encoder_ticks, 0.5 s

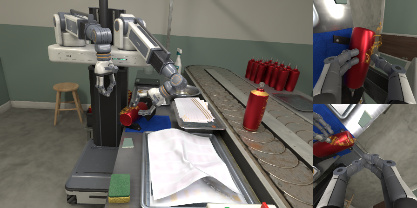R joints -33 87 55 2 -83 73, 453 107 208, 2 7 -100, 77 -64 -2, 0, tips 0 -5 145, 12 4 146, -12 4 146. L joints 35 65 79 34 -102 40, 388 248 110, -12 -76 -64, -12 -63 77, 26, tips 0 22 145, 12 -21 146, -12 -21 146. Torso joints 712. Camera 1325 284 529, -92 5 -38, 3 100 7
1670,3032,55,2076,1101,2876,0,0,-5,145,12,4,146,-12,4,146,2451,2783,79,2434,885,2507,26,0,22,145,12,-21,146,-12,-21,146,712

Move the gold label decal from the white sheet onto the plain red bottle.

1670,3033,55,2076,1101,2876,0,0,-4,144,12,2,145,-12,2,146,2451,2780,79,2437,885,2507,14,0,14,145,12,-14,146,-12,-17,146,712
